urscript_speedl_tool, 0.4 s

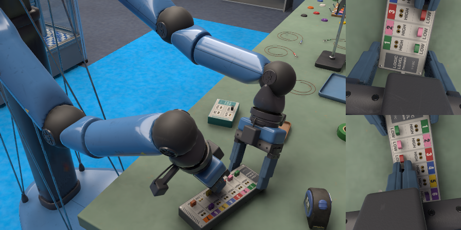R 85 547 522, 39 87 32, 63 0 -77, 5. L 160 564 563, -25 89 -37, -63 14 76, 71. Camera 592, -1 58 82, 100 1 0

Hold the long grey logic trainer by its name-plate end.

speedl(in_tool([0.002, 0.000, -0.004, 0.00, 0.00, 0.00]), a=5) # right
rq_move(201) # right
speedl(in_tool([0.000, 0.000, 0.000, 0.00, 0.00, 0.00]), a=5) # left
rq_move(89) # left
